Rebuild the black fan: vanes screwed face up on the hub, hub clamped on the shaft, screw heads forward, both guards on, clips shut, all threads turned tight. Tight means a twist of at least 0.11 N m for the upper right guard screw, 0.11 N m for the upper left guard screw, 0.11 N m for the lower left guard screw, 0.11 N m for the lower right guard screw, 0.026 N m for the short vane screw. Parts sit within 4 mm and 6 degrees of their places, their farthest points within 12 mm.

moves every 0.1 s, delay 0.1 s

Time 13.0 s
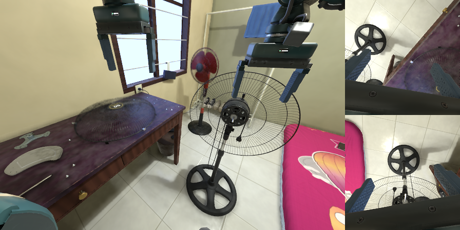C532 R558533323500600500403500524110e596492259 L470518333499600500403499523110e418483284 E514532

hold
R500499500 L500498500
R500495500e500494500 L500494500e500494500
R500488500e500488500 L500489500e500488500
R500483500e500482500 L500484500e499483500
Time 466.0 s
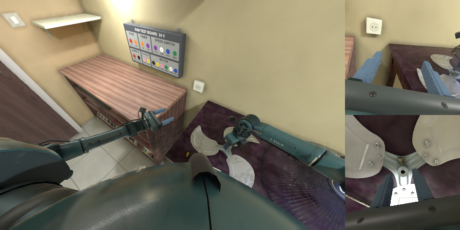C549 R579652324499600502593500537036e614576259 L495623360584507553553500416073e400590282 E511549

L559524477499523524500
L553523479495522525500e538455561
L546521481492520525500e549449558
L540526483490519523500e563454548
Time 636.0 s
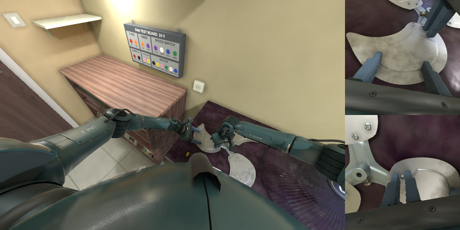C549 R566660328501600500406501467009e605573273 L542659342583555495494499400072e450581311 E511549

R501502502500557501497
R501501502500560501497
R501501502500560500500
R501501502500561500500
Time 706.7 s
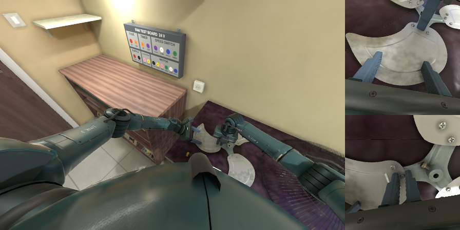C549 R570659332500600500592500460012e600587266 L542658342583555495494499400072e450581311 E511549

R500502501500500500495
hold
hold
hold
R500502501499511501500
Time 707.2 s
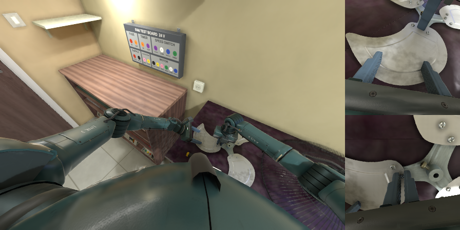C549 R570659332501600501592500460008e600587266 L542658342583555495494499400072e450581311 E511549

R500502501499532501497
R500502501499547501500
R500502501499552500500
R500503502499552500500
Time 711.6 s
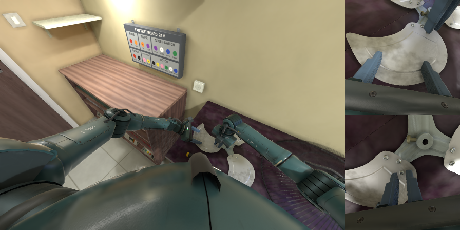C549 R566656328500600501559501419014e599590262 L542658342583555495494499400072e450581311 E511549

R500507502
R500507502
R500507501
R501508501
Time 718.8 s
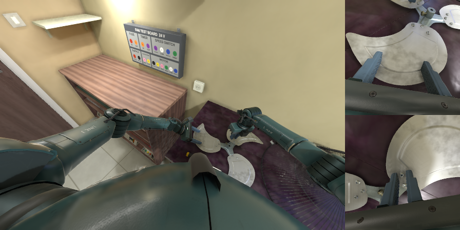C549 R593656340501600501599499511014e603580269 L542658342583555495494499400072e450581311 E511549

R500507502
R501507501
R501508501
R501508501
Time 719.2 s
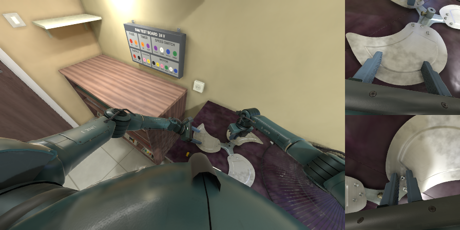C549 R593659340501600500599499512014e602581270 L542658342583555495494499400072e450581311 E511549

R500501501
hold
hold
hold
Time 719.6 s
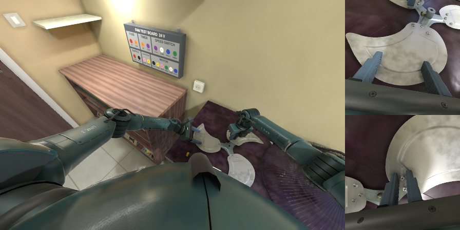C549 R593659340501600500599499512014e602581270 L542658342583555495494499400072e450581311 E511549

hold
hold
R500502505500500500497
R500501507
R499501506
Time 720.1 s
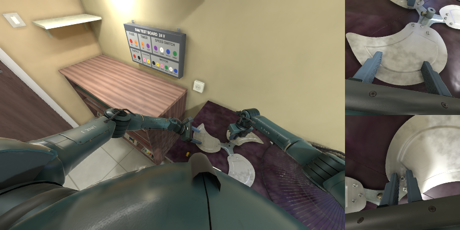C549 R593659341501600500599499511014e601581271 L542658342583555495494499400072e450581311 E511549

R498501502
R499502495
R501502488
R504502490
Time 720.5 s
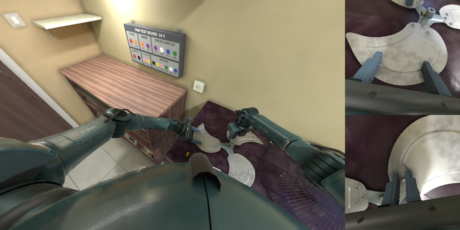C549 R592658341501600501599499512011e601581271 L542658342583555495494499400072e450581311 E511549

R505502498499500500500
R504502509
R500502515
R498502512
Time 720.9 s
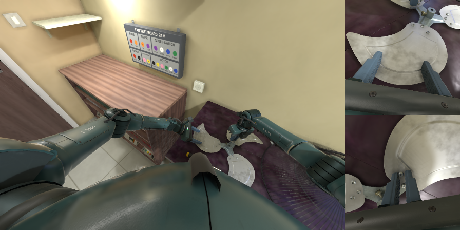C549 R593659339501600500599499512012e603581269 L542658342583555495494499400072e450581311 E511549

R497502505
R498502495
R500502488
R504502490
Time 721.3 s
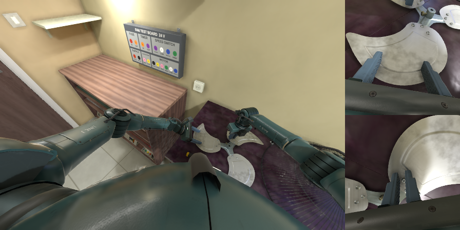C549 R592658341501600500599499512011e601581271 L542658342583555495494499400072e450581311 E511549

R505502498
R504502508
R501502515
R498502513
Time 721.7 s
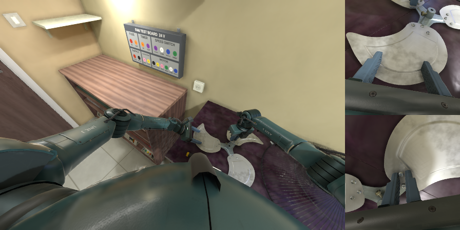C549 R593659339501600500599499511012e603581269 L542658342583555495494499400072e450581311 E511549

R497502505
R498502494
R501502488
R503502491
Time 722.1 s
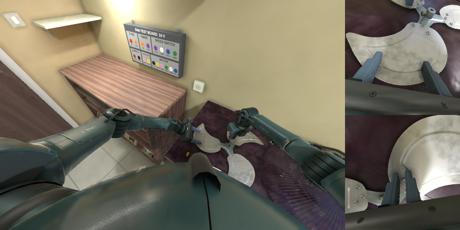C549 R592659341501600500599499511011e601581271 L542658342583555495494499400072e450581311 E511549

R505502499
R504502508
R501502514
R498502512
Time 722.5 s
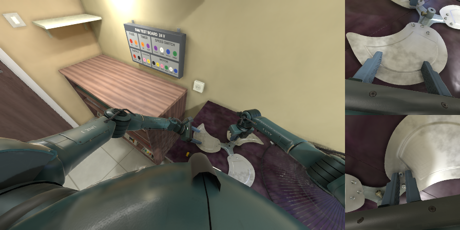C549 R593659339501600500599499512012e603581269 L542658342583555495494499400072e450581311 E511549

R497502506
R498501495
R500501489
R504502490
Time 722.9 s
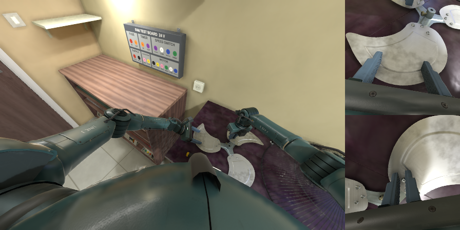C549 R592658341501600500599499512011e601580271 L542658342583555495494499400072e450581311 E511549

R505502499
R504502509
R501502515
R500502512
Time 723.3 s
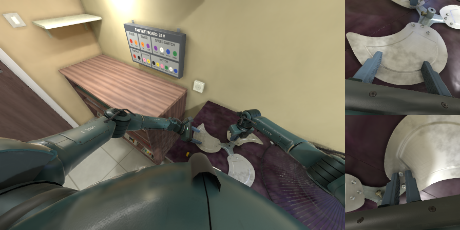C549 R593659339501600500599499512012e603581270 L542658342583555495494499400072e450581311 E511549

R499502505
R500502499
R501502495
R501502496
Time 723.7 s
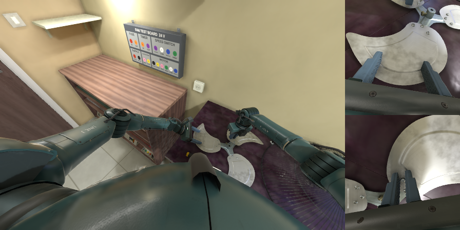C549 R592659341501600500599499511011e601580271 L542658342583555495494499400072e450581311 E511549

hold
R500502501
hold
R500502502
R500502505
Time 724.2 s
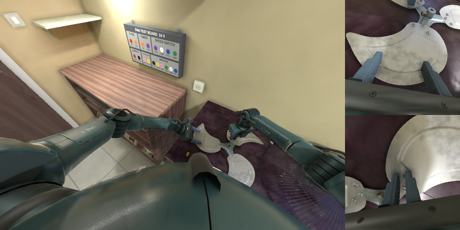C549 R593659340501600500599499511011e602581270 L542658342583555495494499400072e450581311 E511549

R499502507
R498502506
R498502502
R499502494
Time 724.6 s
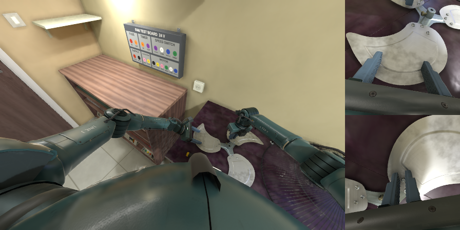C549 R592659342501600500599499511011e601580272 L542658342583555495494499400072e450581311 E511549

R501502488
R503503490
R505503498
R504502508
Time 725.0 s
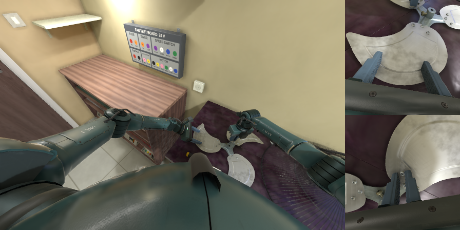C549 R592659338501600500599499512011e604581269 L542658342583555495494499400072e450581311 E511549

R501502514
R498501512
R497502505
R498502495
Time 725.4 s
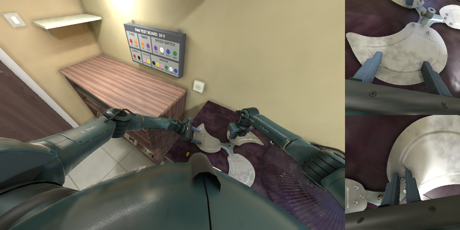C549 R592659342501600500599499511011e601580272 L542658342583555495494499400072e450581311 E511549

R500502488
R503502490
R505502498
R504503508
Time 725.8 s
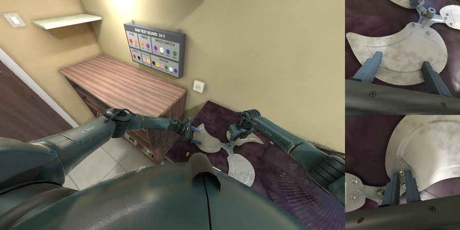C549 R593659338501600500599499512011e604581268 L542658342583555495494499400072e450581311 E511549

R501502515
R498502512
R497502505
R498502495
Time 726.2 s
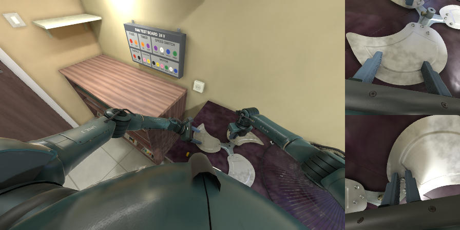C549 R593659341501600500599499511011e601580272 L542658342583555495494499400072e450581311 E511549

R500502489
R503502491
R505502498
R504502508
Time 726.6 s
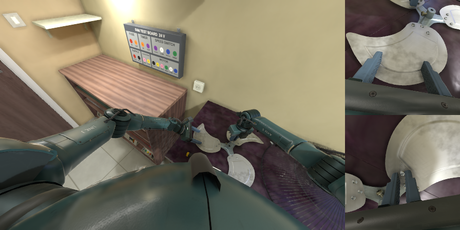C549 R593659338501600500599499512011e604581269 L542658342583555495494499400072e450581311 E511549

R501502514
R498502512
R497502505
R497502495
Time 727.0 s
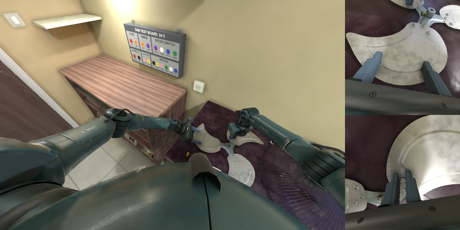C549 R593659341501600500599499511011e601580272 L542658342583555495494499400072e450581311 E511549

R500502489
R503502490
R505502498
R504502508
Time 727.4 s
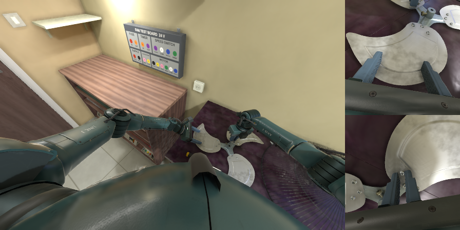C549 R592659338501600500599499512011e604581269 L542658342583555495494499400072e450581311 E511549

R500502515
R498501512
R497501505
R498502495
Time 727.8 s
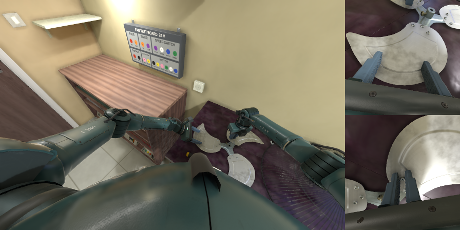C549 R592659342501600500599499511011e601580272 L542658342583555495494499400072e450581311 E511549

R500502488
R503502490
R505502498
R504502509
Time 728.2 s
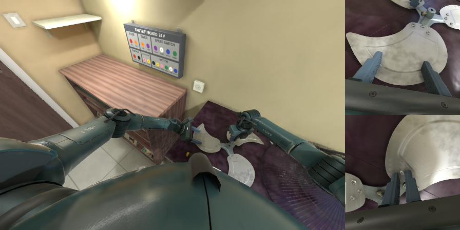C549 R593659338501600500599499512011e604581268 L542658342583555495494499400072e450581311 E511549

R500502515
R500501513
R500501506
R500501500
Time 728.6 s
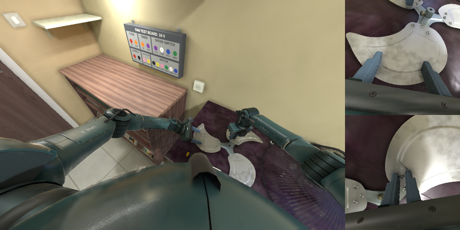C549 R593659341501600500599499511012e601580272 L542658342583555495494499400072e450581311 E511549

R501502496
R501502496
hold
hold
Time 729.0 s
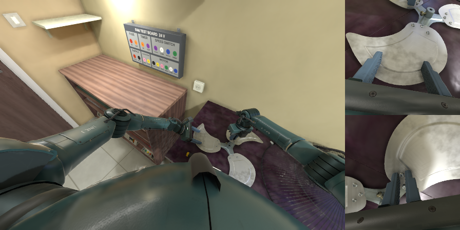C549 R593659340501600500599499511011e602580270 L542658342583555495494499400072e450581311 E511549

hold
R500503503
R499504504
hold
R500503502500504500495
